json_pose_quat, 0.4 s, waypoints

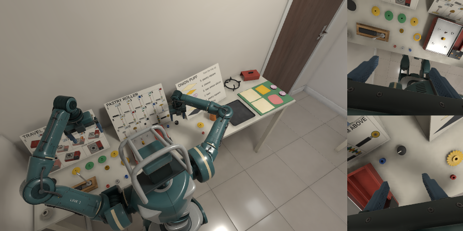R 452 -307 129, 0 0 -100, -26 -96 0, 72. L 358 212 420, 0 0 -100, 0 -100 0, 110. Base. Camera -263 52 1101, 59 -27 -76, -47 -88 -5
{"right": {"position": [0.452, -0.307, 0.129], "rotation": [0.000, -0.991, 0.133, 0.000], "gripper": 0.072}, "left": {"position": [0.358, 0.212, 0.420], "rotation": [0.001, 1.000, 0.001, -0.001], "gripper": 0.110}, "base": [0.000, 0.000, 0.000]}

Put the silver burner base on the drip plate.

{"right": {"position": [0.452, -0.306, 0.129], "rotation": [0.001, -0.991, 0.131, -0.002]}, "base": [0.004, 0.000, 0.037]}
